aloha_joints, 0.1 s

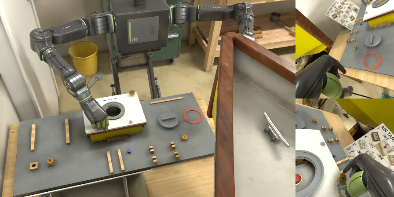R joints 108 62 -116 94 101 -43 -5, 542 -296 136, 0 0 -100, 84 55 0, 18, tips 15 24 124, 15 70 126, 7 43 74, -10 40 66, -22 39 59. L joints 110 68 -107 99 110 -56 -21, 497 295 191, 1 0 -100, -68 73 -1, 22, tips 15 -21 124, 15 -73 125, 7 -43 74, -10 -40 66, -21 -39 60. Torso joints 377. Base. Camera 1373 -308 1095, -69 18 -70, 25 97 1
[1.927, 1.194, -1.860, 1.720, 1.924, -0.975, -0.375, 0.23, 0.015, -0.021, 0.124, 0.015, -0.073, 0.125, 0.007, -0.043, 0.074, -0.010, -0.040, 0.066, -0.021, -0.039, 0.060, 1.891, 1.080, -2.016, 1.639, 1.767, -0.759, -0.094, 0.19, 0.015, 0.024, 0.124, 0.015, 0.070, 0.126, 0.007, 0.043, 0.074, -0.010, 0.040, 0.066, -0.022, 0.039, 0.059, 0.377, 0.000, 0.000, 0.000]

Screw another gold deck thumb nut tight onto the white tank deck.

[1.928, 1.194, -1.859, 1.719, 1.925, -0.976, -0.375, 0.23, 0.015, -0.020, 0.124, 0.015, -0.073, 0.125, 0.007, -0.043, 0.074, -0.010, -0.041, 0.065, -0.021, -0.039, 0.060, 1.657, 1.054, -1.707, 1.466, 1.987, -0.970, -0.642, 0.19, 0.015, 0.024, 0.124, 0.015, 0.069, 0.126, 0.007, 0.044, 0.074, -0.010, 0.040, 0.065, -0.021, 0.039, 0.059, 0.377, 0.000, 0.000, 0.000]
